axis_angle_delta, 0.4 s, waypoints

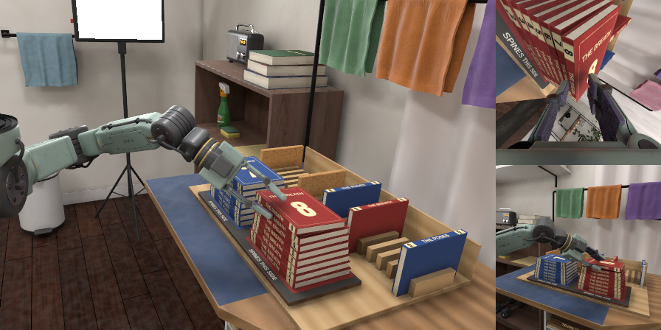R 717 -115 160, 63 -58 -52, 63 0 78, 33. Base. Camera 339 -748 526, 42 83 -36, 90 -43 5

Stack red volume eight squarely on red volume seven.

position: 0.6 -0.7 0.1; rotation: 0.98 -0.07 -0.17 0.1; gripper: 3.3
base: 0.0 0.0 0.0
